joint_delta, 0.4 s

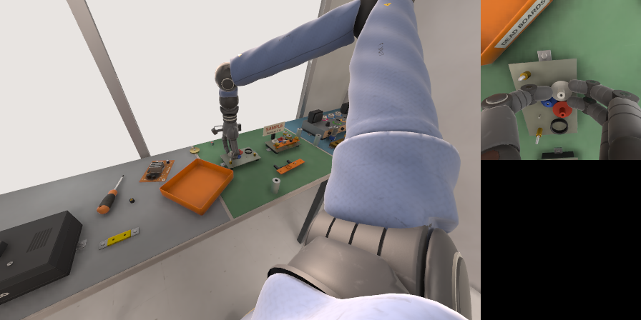R joints -34 128 28 117 -65 21 163, 646 -451 29, 0 -1 -100, 94 -35 0, 24, tips 0 -25 159, 15 21 160, -15 22 160. Torso joints 508. Base. Head -40 37. Camera 121 -63 487, 61 -51 -61, -65 -76 0

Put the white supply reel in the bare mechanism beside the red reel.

R497499499501503496501499t500500500i500500500m500500500 E500500
